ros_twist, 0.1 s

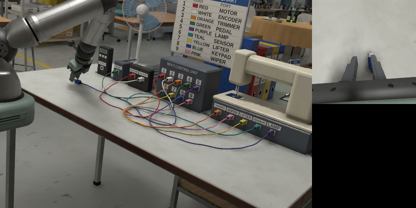R 556 235 836, 16 52 -84, 96 11 26, 27. Base. Camera -619 -1156 1364, 75 57 -32, 64 -76 14

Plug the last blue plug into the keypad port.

twist: {linear: {x: 0.034, y: -0.018, z: 0.028}, angular: {x: -0.08, y: 0.73, z: 0.00}}
gripper: {position: 0.034}
cmd_vel: {linear: {x: 0.000, y: 0.000}, angular: {z: 0.00}}
